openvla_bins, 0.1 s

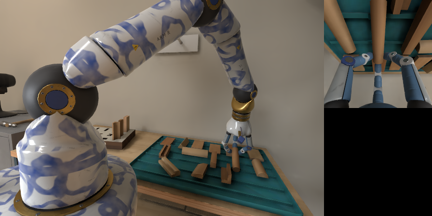R 299 168 658, 8 89 45, -65 -30 70, 23, tips 0 -21 147, 18 11 147, -13 8 145. Base. Camera 314, 3 -99 -15

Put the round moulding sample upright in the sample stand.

127 123 125 112 127 134 14 128 128 128 128 128 128 128 128 128 128 128 128
